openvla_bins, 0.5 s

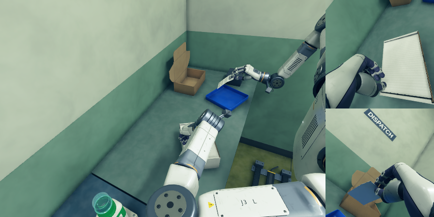R 420 -188 1084, -71 15 69, -55 -72 -42, 0, tips 15 42 123, 23 54 125, 5 52 125, -10 44 56, -22 42 51. L 137 147 794, 13 79 60, 52 46 -72, 10, tips 15 -34 125, 21 -59 125, 4 -59 125, -13 -60 122, -28 -62 109. Base. Camera 1564, -9 -76 -64

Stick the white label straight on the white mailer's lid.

73 178 74 126 116 114 0 128 128 128 128 128 128 128 128 128 128 128 128 128 128 128 128 128 128 128 128 128 25 128 128 128 128 128 128 128 128 128 128 128 128 128 128 128 128 128 128
